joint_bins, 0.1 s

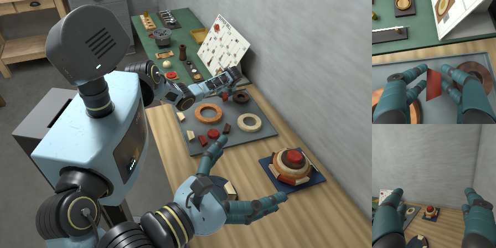R joints 36 36 17 143 -97 78 -72, 398 -152 607, 65 76 -7, 75 -65 -11, 112, tips 19 -66 131, 19 66 131, -19 66 131, -19 -66 131. L joints 17 32 38 56 -15 -77 156, 326 726 66, -17 47 -87, 94 34 0, 24, tips 19 21 131, 19 -20 131, -19 -22 132, -19 21 132. Torso joints 821. Base. Camera 354 -407 984, -15 68 -72, 98 20 -2

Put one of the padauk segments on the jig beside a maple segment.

128 128 128 128 128 128 128 255 128 128 128 128 128 128 128 128 128 128 128 128 120 123 129 143 131 124 120 55 128 128 128 128 128 128 128 128 128 128 128 128 128 128 128 128
